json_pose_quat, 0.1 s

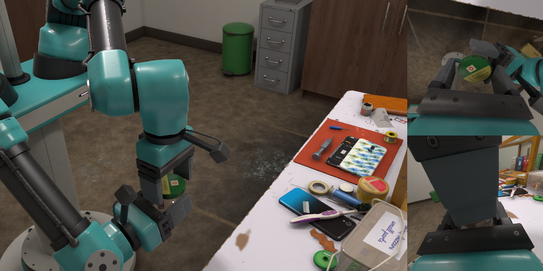R 716 -199 852, 23 96 17, 97 -23 0, 56. L 713 -208 889, 0 0 -100, -4 -100 0, 74. Camera 1073 -654 1355, -45 71 -54, 84 54 0
{"right": {"position": [0.716, -0.199, 0.852], "rotation": [0.474, -0.505, -0.399, -0.601], "gripper": 0.056}, "left": {"position": [0.713, -0.208, 0.889], "rotation": [0.002, 1.000, -0.021, 0.001], "gripper": 0.074}}

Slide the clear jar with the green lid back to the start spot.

{"right": {"rotation": [0.473, -0.506, -0.399, -0.601], "gripper": 0.046}, "left": {"position": [0.716, -0.208, 0.893], "rotation": [0.004, 0.996, -0.040, 0.079]}}
